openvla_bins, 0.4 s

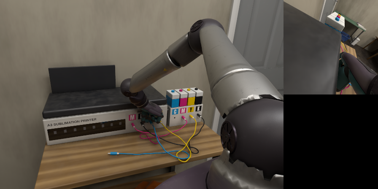R 47 136 909, -6 86 51, 98 -6 21, 13, tips 17 26 106, 18 65 108, 6 43 71, -10 41 62, -22 40 56. Base. Camera 1296, 2 -94 -35

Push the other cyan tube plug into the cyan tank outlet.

115 121 98 129 91 115 27 127 132 128 128 128 128 128 128 129 128 128 129 128 128 129 128 128 128
